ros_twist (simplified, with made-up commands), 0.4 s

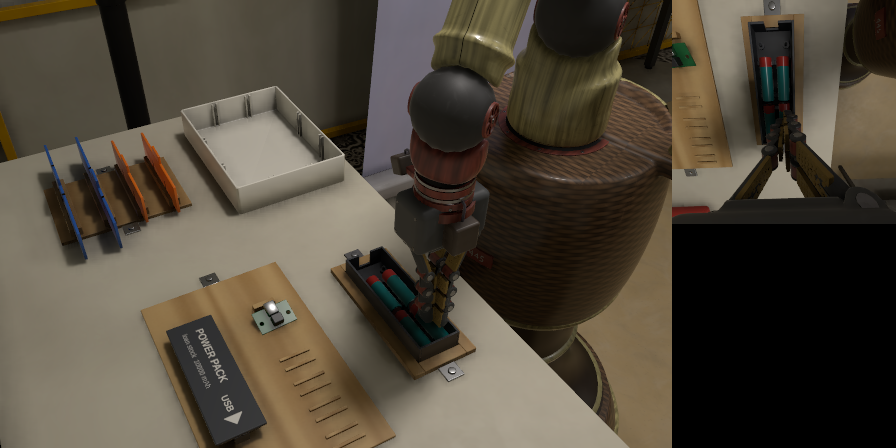R 479 117 47, -1 0 -100, -97 25 1, 0. Camera 951 455 650, -53 -56 -64, -73 69 -1

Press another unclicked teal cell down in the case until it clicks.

twist: {linear: {x: -0.004, y: -0.001, z: -0.047}, angular: {x: 0.00, y: 0.00, z: 0.00}}
gripper: {position: 0.000}
